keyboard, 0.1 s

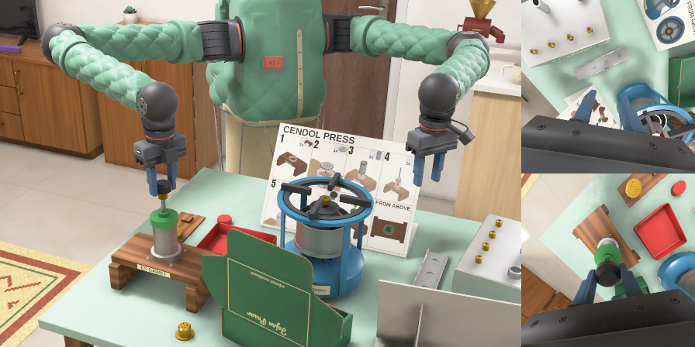R -217 717 1330, -1 100 0, 74 1 67, 40. L 392 692 1339, 0 100 0, -89 0 -46, 42. Base. Camera 992, 1 45 89, 100 -1 0

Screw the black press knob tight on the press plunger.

R> e11 x10
